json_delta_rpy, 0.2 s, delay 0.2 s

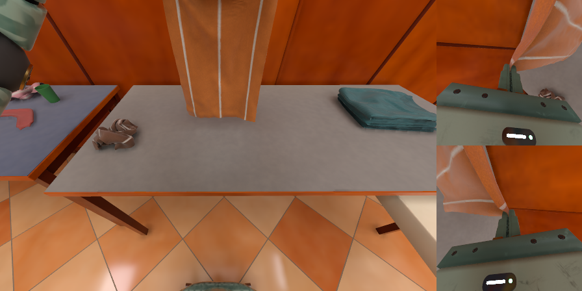R 709 -134 1234, 82 1 -57, 57 -1 82, 2. L 711 122 1233, 82 0 -57, -57 -1 -82, 2. Base. Head 0 48. Camera 217 0 1215, 67 0 -74, 0 -100 0

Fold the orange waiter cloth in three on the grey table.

{"right": {"position": {"x": 3.0, "y": 0.0, "z": -1.4}, "grip": 0.00}, "left": {"position": {"x": 3.0, "y": 0.5, "z": -0.9}, "grip": 0.00}}
